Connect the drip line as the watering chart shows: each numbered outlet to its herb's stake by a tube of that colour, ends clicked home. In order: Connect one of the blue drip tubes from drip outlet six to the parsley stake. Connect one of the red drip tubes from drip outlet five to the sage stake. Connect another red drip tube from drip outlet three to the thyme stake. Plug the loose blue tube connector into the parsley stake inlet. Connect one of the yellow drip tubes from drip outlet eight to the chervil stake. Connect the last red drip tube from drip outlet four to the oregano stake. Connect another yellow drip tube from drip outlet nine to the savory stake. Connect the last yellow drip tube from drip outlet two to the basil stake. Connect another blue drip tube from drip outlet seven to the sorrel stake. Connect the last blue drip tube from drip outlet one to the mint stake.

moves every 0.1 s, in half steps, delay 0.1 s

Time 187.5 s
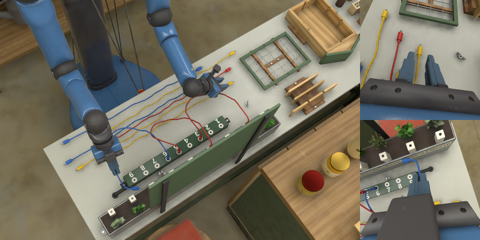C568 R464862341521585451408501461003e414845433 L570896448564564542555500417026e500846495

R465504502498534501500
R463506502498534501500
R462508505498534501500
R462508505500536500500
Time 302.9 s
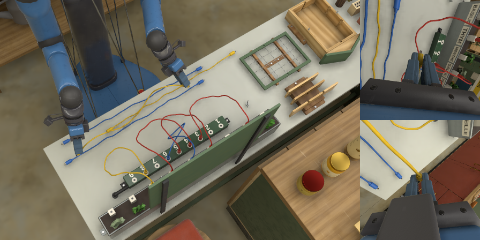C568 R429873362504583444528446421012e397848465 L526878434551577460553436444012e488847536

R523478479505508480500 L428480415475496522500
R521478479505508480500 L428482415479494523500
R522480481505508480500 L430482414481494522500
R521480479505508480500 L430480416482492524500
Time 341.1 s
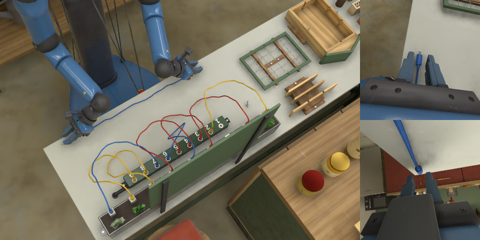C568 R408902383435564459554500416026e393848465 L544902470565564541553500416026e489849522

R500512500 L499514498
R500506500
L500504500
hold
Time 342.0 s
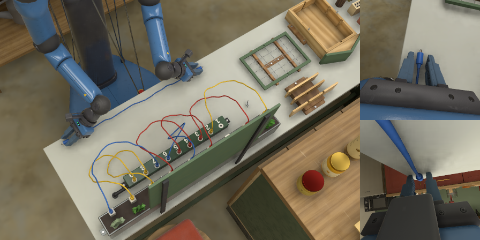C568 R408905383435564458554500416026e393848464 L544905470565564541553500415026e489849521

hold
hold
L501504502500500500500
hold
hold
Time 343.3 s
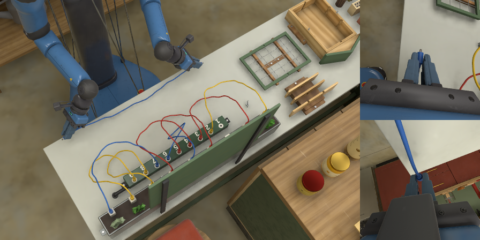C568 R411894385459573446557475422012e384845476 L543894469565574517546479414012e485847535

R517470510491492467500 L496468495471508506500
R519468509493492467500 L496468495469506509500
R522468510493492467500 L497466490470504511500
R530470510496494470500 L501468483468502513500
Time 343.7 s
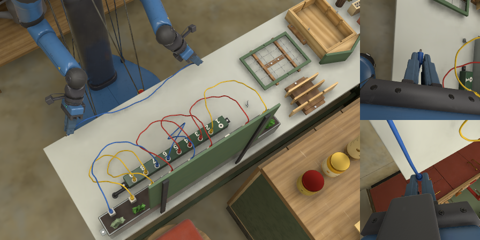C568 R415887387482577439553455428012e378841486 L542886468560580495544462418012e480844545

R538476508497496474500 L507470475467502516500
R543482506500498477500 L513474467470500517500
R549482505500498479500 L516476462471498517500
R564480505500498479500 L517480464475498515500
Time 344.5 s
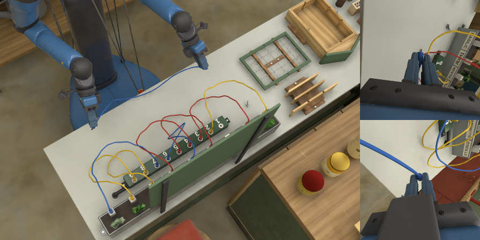C568 R442876390514577438535437430012e374841481 L547877456543583465556445438012e473844538

R607472509507502473500 L506494486492496509500
R607472509509502474500 L506494486492496509500
R605472510509502474500 L506492486493496506500
R605472510510504476500 L506492486493496506500
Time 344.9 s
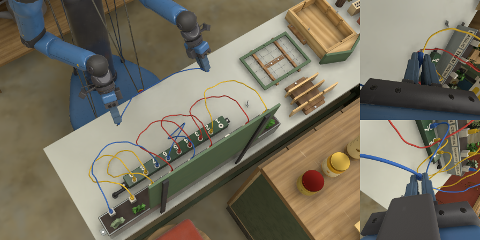C568 R466870393529576442520436426012e381846468 L548875453539583461561445443012e474846535

R605474510510506478500 L506492486492496509500
R604472508512508478500 L506492486492496509500
R604472508513508480500 L506492486494496508500
R603472510513508482500 L507492488494496508500
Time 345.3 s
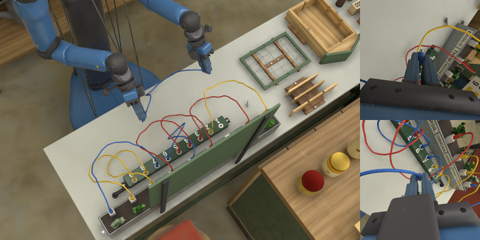C568 R489864394539575446505440420012e396849458 L549873449535583457566446448012e476847531

R603472512514508484500 L506492486494496508500
R601472511514510484500 L504494486494496508500
R600472509514510484500 L506492486494494508500
R592474509513510486500 L509490481493492510500
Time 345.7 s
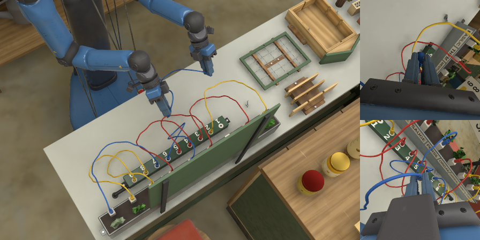C568 R512858397544575451492449415012e415848451 L551872446532583455571448453012e479847528

R581476508513510488500 L511486472490488515500
R568482505512508490500 L515484465487484520500
R559486502510508491500 L518482455486482523500
R556488499510508491500 L519484451484480525500
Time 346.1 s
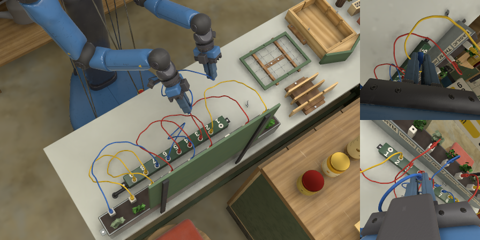C568 R530854398547575454481458411012e431843447 L554869439526583451582454465012e484849522

R557488494512508490500 L517490449486478525500
R557490490512510490500 L519496449486478525500
R558494485514512490500 L518500445486478525500
R560498479516512489500 L519510443488476524500
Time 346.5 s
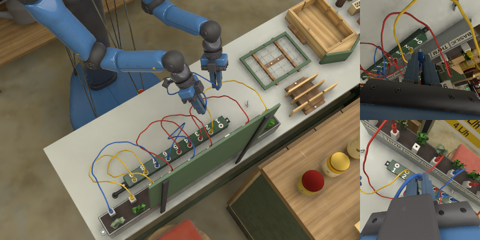C568 R543851396549576457472468410012e442838444 L558867428518582445594469484012e493849513

R562500470517514487500 L518522439488476524500
R563506459521518486500 L518534432486478525500
R563512453523518485500 L518544430488480524500
R558524456521516486500 L515550437489482520500
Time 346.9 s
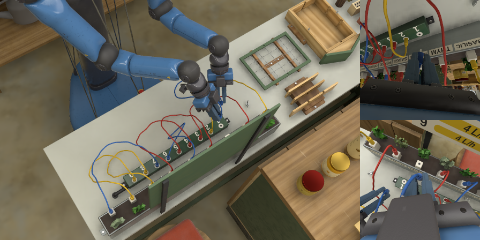C568 R557853389551577462458484411012e453830438 L562873413513580441599487504012e501848505

R548536463517514487500 L512554449490486515500
R531546477510510491500 L507554467493490510500
R515552487505506495500 L504550484495494505500
R505550495503502495500 L502542493497496503500
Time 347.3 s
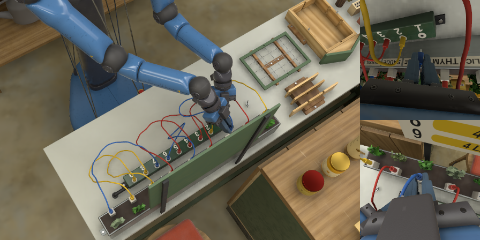C568 R567861382554577466449498414012e461822432 L565885403510577437599499514012e505846499

R501542498503502497500 L501536498
R499524498 L499520498
L498506501500500500500
hold
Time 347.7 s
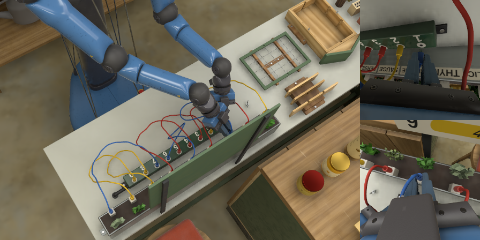C568 R567869381555577467448500415012e461821431 L565892402510577436599500515012e506846499

R501500502
L500498500
hold
hold
hold
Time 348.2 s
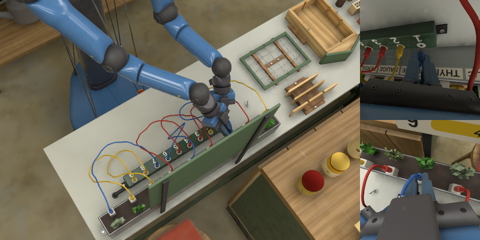C568 R567869381555577467448500415012e461821431 L565892402510577436599500515012e506846499

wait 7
R498506501 L500506500
R498512501 L500512500
R498514501 L498514501
R500514500 L498514501
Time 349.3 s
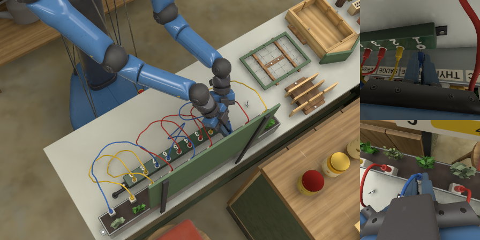C568 R567870381555577467448500415012e461821431 L565893402510577436599500515012e506846499

R500516500 L500516500
R498518501 L500518500
R500524500 L500524500
R500530500 L500528500
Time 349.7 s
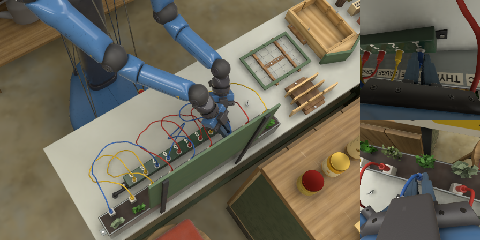C568 R567872381556576466448500415012e461821431 L565895402510576436599499515012e506846499

R500534500 L500532500
R500538500 L500534500
L501530502
hold
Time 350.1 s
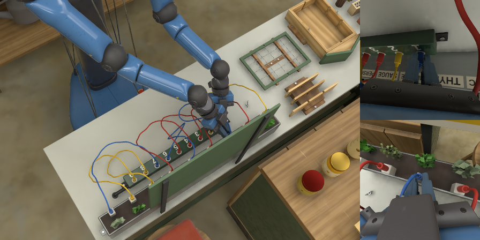C568 R567874381557575465448500415012e461821431 L565897402511575434599499515012e506846499

hold
hold
hold
hold
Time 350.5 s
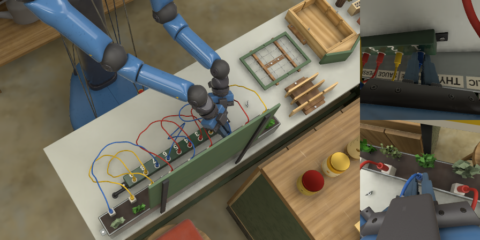C568 R567874381557574465448500415012e461821431 L565897402511574434599499515012e506846499

R498518499 L500518500
R498506499 L500506500
R498500501 L500500500
R498496501501500502514 L500496500502500501514
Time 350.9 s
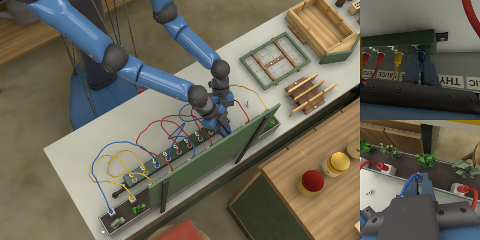C568 R567874381556576466448500415012e461821431 L565897402510576435599500515012e506846499

hold
hold
R498496501
hold
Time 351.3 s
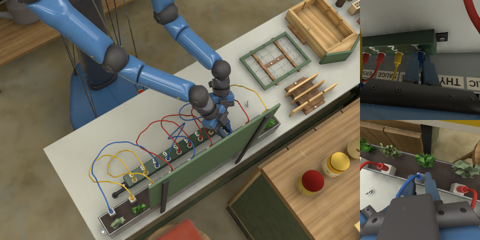C568 R567873381555576466448500415026e461821431 L565897402509576436599500515012e506846499

hold
R497498503 L499498504
R484482511 L497482520
R469466521 L494464537
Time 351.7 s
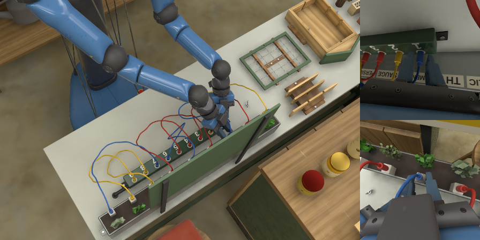C568 R567873381555576466448500415026e461822431 L565896402510576436599500515026e506846499

R449454533 L493446550
R437452543 L492432560
R429456550 L495424564
R424460553 L497420561
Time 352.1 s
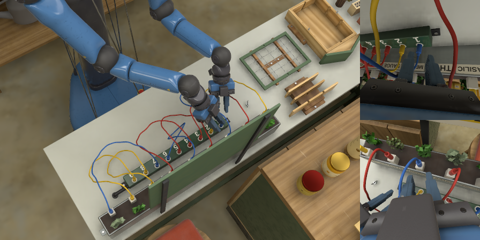C568 R557864388555576466448500415026e451831437 L564884413510576436599500515026e501848506

R424464555 L498418559
R424466555 L501418560
R422466554501500502500 L501418560
R422466556 L499418561
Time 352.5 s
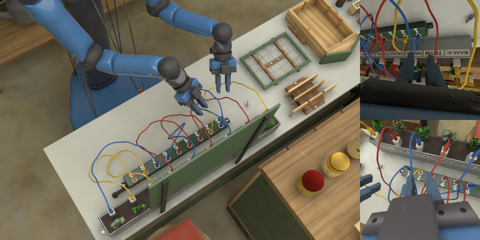C568 R540855400556576466448500415026e437841444 L564866427510576436599500515026e498848510

R426468554 L498422557
R435472548 L500430550
R462482528 L501458531
hold
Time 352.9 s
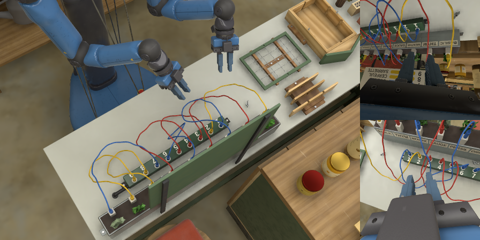C568 R523848412555576467448500414026e425845449 L563849439510576436599500515026e500848511

R501502498
hold
hold
L498498501
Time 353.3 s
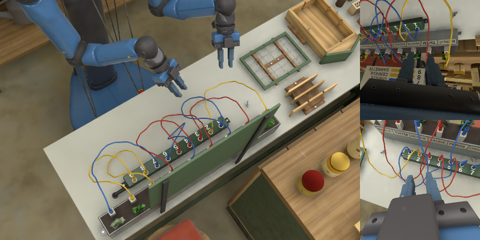C568 R522848413555577467448500414026e424846450 L563848440510576436599500515026e500848510

hold
L498498501
hold
hold
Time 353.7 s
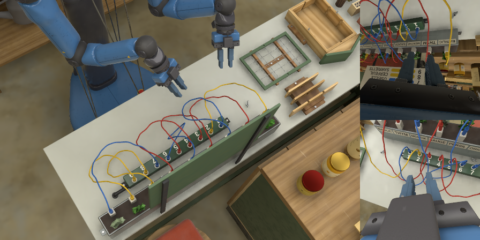C568 R522847413555577467448500415026e424846450 L563847441510576436599500515026e500848510

hold
hold
hold
hold
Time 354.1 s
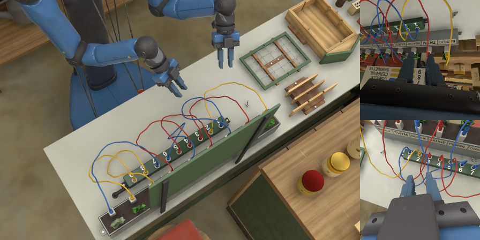C568 R522848413555577467448500415026e424846450 L563847440510576436599500515026e500848510

hold
hold
hold
hold
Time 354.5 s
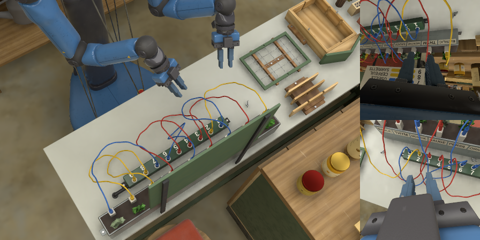C568 R522848413555577467448500415026e424846450 L563847440510576436599500515026e500848510

hold
